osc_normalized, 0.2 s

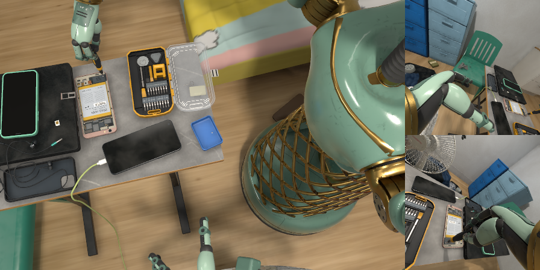R 525 -252 114, 7 5 -100, 57 82 8, 5, tips 13 30 104, 20 47 105, 5 48 105. L 426 165 212, 19 -87 -45, -88 -35 32, 81, tips 13 10 103, 18 -89 104, 3 -89 105. Camera 398 200 853, -7 -29 -95, -97 22 0

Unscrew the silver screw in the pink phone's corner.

[0.006, -0.004, 0.027, 0.001, 0.003, -0.089, 1.00, 0.000, 0.000, 0.000, 0.000, 0.000, 0.000, 0.000, 0.000, 0.000, 0.003, -0.002, -0.001, 0.000, 0.000, 0.000, -1.00, 0.000, 0.000, 0.000, 0.000, 0.000, 0.000, 0.000, 0.000, 0.000]
